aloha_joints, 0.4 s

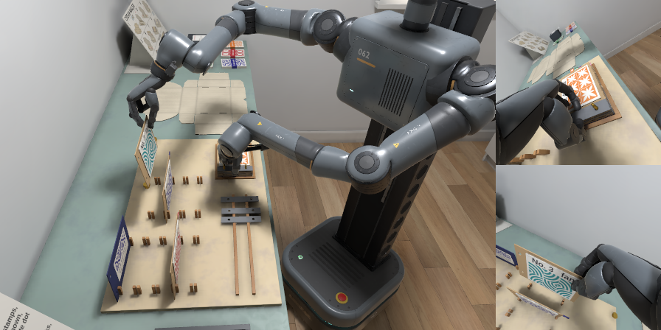R joints 39 82 -39 110 58 -66 82, 629 -355 247, 8 27 -96, 82 -56 -8, 0, tips 17 39 123, 24 54 125, 6 54 124, -14 42 56. L joints 60 -1 -70 71 79 -59 -39, 406 -260 39, -3 1 -100, 37 93 0, 7, tips 17 -29 108, 25 -61 109, 6 -45 64, -14 -43 57. Torso joints 637. Base. Camera 924 459 814, -48 -59 -65, -80 60 3
[1.044, -0.012, -1.229, 1.245, 1.380, -1.026, -0.682, 0.07, 0.017, -0.029, 0.108, 0.025, -0.061, 0.109, 0.006, -0.045, 0.064, -0.014, -0.043, 0.057, 0.683, 1.425, -0.689, 1.912, 1.021, -1.154, 1.427, 0.00, 0.017, 0.039, 0.123, 0.024, 0.054, 0.125, 0.006, 0.054, 0.124, -0.014, 0.042, 0.056, 0.637, 0.000, 0.000, 0.000]

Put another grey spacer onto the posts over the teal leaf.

[1.056, 0.002, -1.214, 1.279, 1.380, -1.045, -0.657, 0.13, 0.017, -0.026, 0.108, 0.025, -0.066, 0.109, 0.006, -0.043, 0.069, -0.014, -0.041, 0.061, 0.764, 1.416, -0.647, 1.708, 1.395, -1.347, 1.203, 0.00, 0.021, 0.066, 0.111, 0.023, 0.040, 0.119, 0.006, 0.042, 0.118, -0.013, 0.042, 0.056, 0.637, 0.000, 0.000, 0.000]
